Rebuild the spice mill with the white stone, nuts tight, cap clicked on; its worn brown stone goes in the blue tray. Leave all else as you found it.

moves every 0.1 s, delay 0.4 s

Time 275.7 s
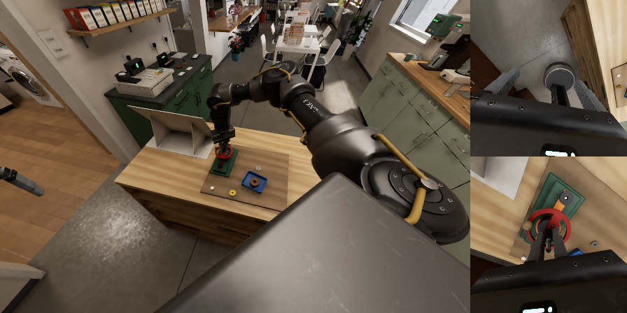C550 R487656390500600500588500547025e536560365 L365597289500600500583500556110e362521229 E465549

R500498500
R500489500
R501478499
R507469498500502500500
R516467496500504500500
R529474492499506500500
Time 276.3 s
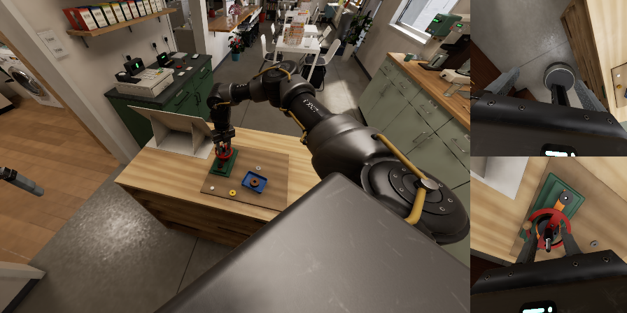C550 R487654390500600500588500547046e536559365 L365597289500600500583500556110e362521229 E465549

R541486489499506500500
R548499488500506500500
R551508488500507500500e549501497
R550516487499507500500
R547520487499506500500
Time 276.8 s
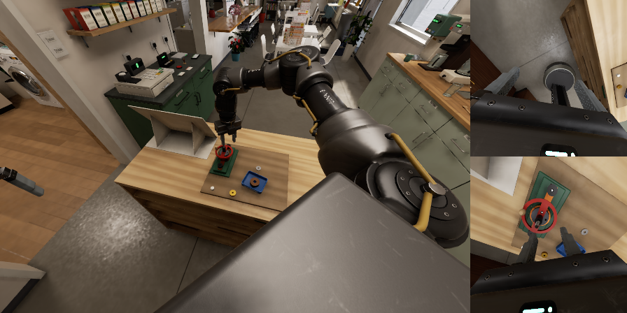C550 R498641387500600500592500540046e551550366 L366597289500600500583500556110e363521229 E465549

R544526488500506499500
R539529490500506500500
R531532492500506500500
R521533495500505500500
R510530497
